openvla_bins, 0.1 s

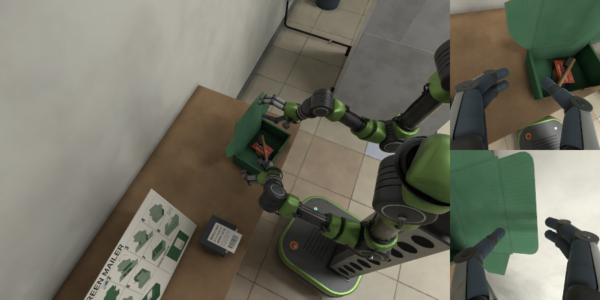R 155 -163 1182, -88 -19 43, -24 -60 -76, 66, tips 0 -42 146, 12 41 147, -12 41 147. L 113 77 1192, -44 -18 88, 78 -57 27, 52, tips 0 35 146, 12 -34 146, -12 -35 147. Base. Camera 2043, -1 -48 -88

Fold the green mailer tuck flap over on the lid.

128 128 128 128 128 128 134 128 128 128 128 128 128 128 128 128 117 124 126 139 119 133 106 128 128 128 128 128 128 128 128 128 128 128 128
